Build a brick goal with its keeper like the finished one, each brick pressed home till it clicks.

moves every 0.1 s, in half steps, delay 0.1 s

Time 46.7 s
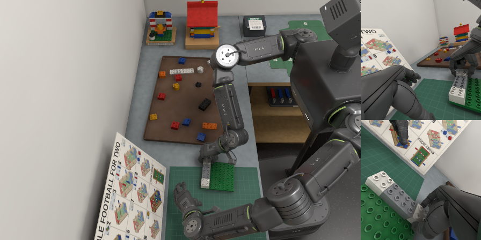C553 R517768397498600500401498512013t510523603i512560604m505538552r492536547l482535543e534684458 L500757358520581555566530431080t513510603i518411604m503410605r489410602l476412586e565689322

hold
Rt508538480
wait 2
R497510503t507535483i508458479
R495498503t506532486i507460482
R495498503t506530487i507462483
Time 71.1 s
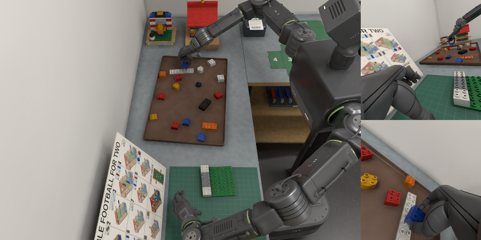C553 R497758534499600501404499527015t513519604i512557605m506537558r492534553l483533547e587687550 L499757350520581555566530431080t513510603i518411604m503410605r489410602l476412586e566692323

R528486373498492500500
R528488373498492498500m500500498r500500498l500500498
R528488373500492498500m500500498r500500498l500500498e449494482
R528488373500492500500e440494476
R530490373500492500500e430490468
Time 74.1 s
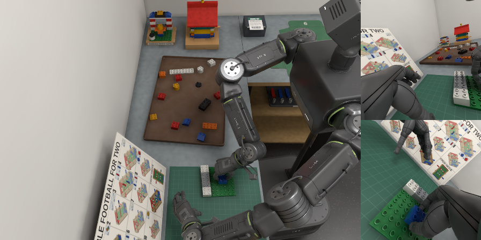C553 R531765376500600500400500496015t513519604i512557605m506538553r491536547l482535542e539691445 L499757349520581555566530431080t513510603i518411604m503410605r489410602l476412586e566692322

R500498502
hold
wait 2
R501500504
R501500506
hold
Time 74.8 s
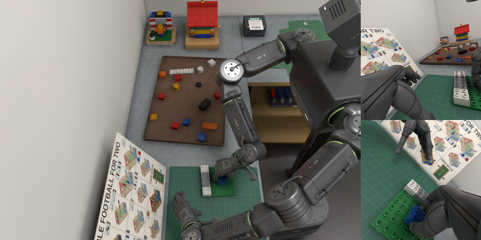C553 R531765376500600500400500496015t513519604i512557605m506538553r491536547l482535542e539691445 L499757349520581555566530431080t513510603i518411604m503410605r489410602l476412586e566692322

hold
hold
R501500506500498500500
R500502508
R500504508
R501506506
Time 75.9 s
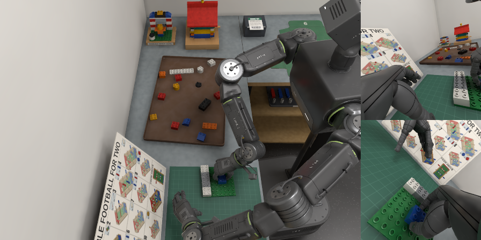C553 R530766377500600501400500495015t513519604i512557605m506538553r491536547l482535542e538691446 L500757349520581555566530431080t513510603i518411604m503410605r489410602l476412586e566692322

hold
R503504505
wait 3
R503510503
R503518503e502520500
R503522503e502526502
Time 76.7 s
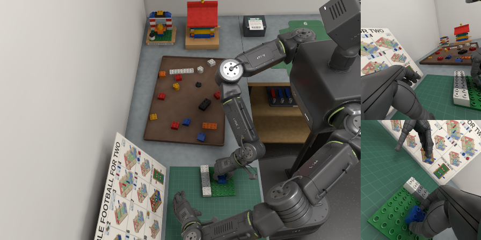C553 R531767378500600501400500495015t513519604i512557605m506538553r491536547l482535542e538692446 L500757349520581555566530431080t513510603i518411604m503410605r489410602l476412586e566692322

R500522502e502524502
R501520504e502520502
hold
hold
hold
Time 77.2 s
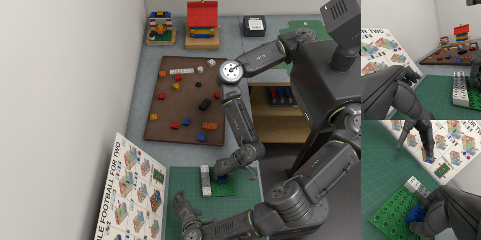C553 R530768378499600500400499495015t513520604i512557605m506538553r491536547l482535542e538694447 L500757349520581555566530431080t513510603i518411604m503410605r489410602l476412586e566692322

hold
R503510503t502523493i504478492
R503502503t500508498i501492498e501496496
R503496503t500499500i500501500e501490494
R503490505t500499500e498484500
R502472526500496500500t500499500i500501500e489474523
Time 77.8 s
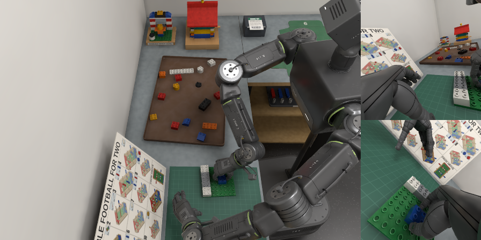C553 R530767378500600501400500495018t514517604i512558605m506538553r491536547l482535542e538692447 L499757349520581555566530431080t513510603i518411604m503410605r489410602l476412586e566692322

R499454553498490500500t500498500i500502500e477460556
R496454587498482500500t500495500i500505500m500500501r500499501l500500501e472436582 Le495504505
R494466614500478500500t499490500i500512500m500499504l500499503e475426602
R491478631502476500500t499492500i500510500m500500505r500500504l501498505e480432619
R490482635502474500500m500500505r500499504l501499503e489446631
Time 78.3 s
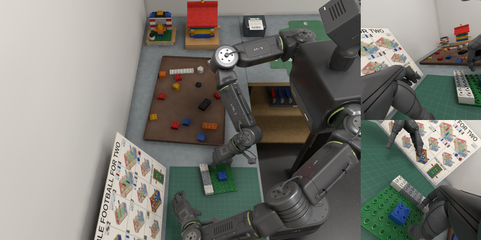C553 R529760393499600500401499484029t513510604i512567605m506537555r491535548l481534544e533680465 L499757349520581555566530431080t513510603i518411604m503410605r489410602l476412586e566692322

R492484637502474498500t500499500m500500505r500499506
R492484637502474498500l500500501
R492484637502474500500m499499503r500500504
R492484635500474500500r500500502l500500501e546500678
R494486634500474500500m500500501l500500501e569526690
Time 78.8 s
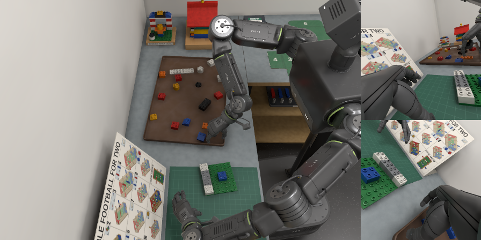C553 R527757420500600500406500466033t513508604i512571605m506537561r491534554l482533547e534673491 L499757349520581555566530431080t513510603i518411604m503410605r489410602l476412586e566692322

R494490634500474500500l500500501e593542687
R492492635500474500500l500500501e617546674
R492494635502474500500l501500501e630540650
R492494635502474500500l501500501e639534626
R492496635500474500500e642528603
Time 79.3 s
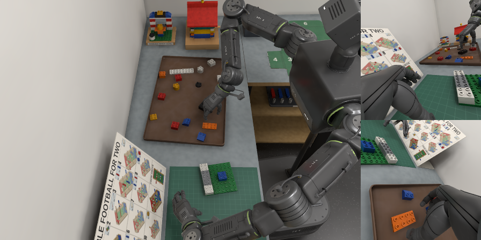C553 R525754453500600500416500446033t513508604i512571605m505537562r491534555l482533549e562682537 L499757349520581555566530431080t513510603i518411604m503410605r489410602l476412586e566692322

R492500635500474500500l500500501e636526580
R490502635500474502500e625522559
R489504633500474502500
R489504633500474502500
R491506633502472500500
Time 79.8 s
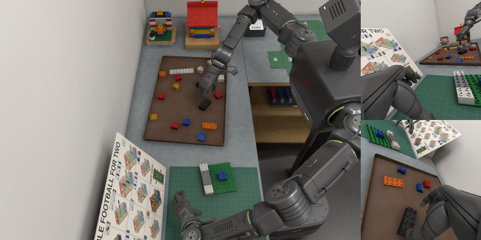C553 R522755483500600500428499431033t513508604i512571605m505537562r491534555l482533550e590687551 L499757350520581555566530431080t513510603i518411604m503410605r489410602l476412586e566692322

R493508632502472500500
R493510630502472500500
R491510631500472500500
R491510631500472500500
R491510629500472502500
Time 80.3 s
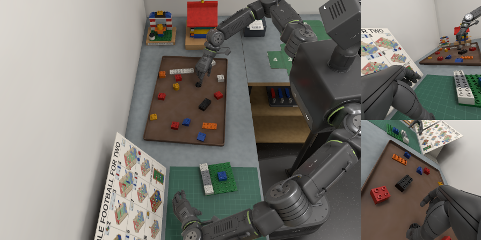C553 R520757510500600500442500419033t513508604i512571605m505537562r491534555l482533550e598688552 L499757350520581555566530431080t513510603i518411604m503410605r489410602l476412586e566692322

R491510622500474502500
R493510612502478502500
R495508591502486500500
R497504564
R499502535502496500500
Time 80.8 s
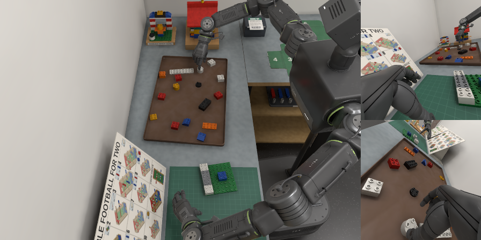C553 R518759538499600499457499410033t513508604i512571605m505537562r491534555l482533550e593688551 L499757350520581555566530431080t513510603i518411604m503410605r489410602l476412586e566692322

R501500514
hold
hold
hold
hold
hold
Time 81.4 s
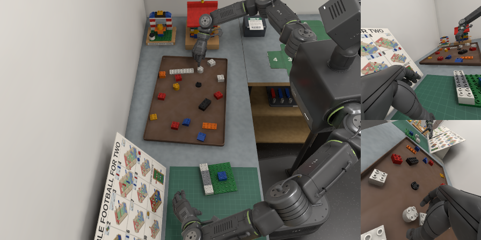C553 R517760541499600500458500409033t513508604i512571605m505537562r491534555l482533550e592688551 L499757350520581555566530431080t513510603i518411604m503410605r489410602l476412586e566692322

R503498495
hold
hold
R502498498
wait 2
R498516488t500505500i500494500
R493532479
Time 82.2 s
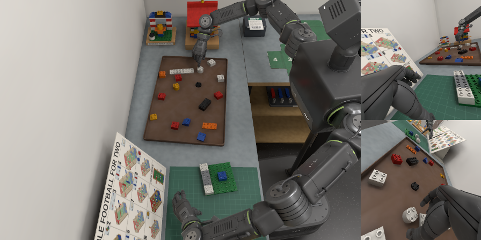C553 R517760540499600500458500409032t513508604i512570605m505537562r491534555l482533550e592688551 L499757350520581555566530431080t513510603i518411604m503410605r489410602l476412586e566692322

R493544479t500505500
R497542486t500504500i500495500
R498528492t500504500i500495500
Rt500504500
Rt500504500i501496500
